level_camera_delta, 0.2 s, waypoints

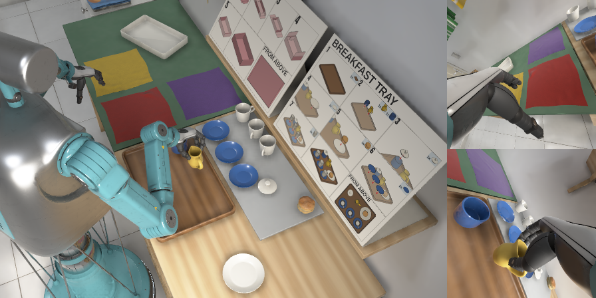R -120 1277 1042, 27 96 -9, 64 -11 76, 37, tips 15 20 125, 22 70 126, 4 74 125. L -504 1191 1262, 0 100 0, -57 0 -82, 96, tips 15 12 123, 21 -106 124, 4 -106 125. Base. Camera 1392, -1 77 64, 100 1 0

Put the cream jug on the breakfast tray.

R488517503500500500485t501519496i499488497m500494498 L500500500 B500500500
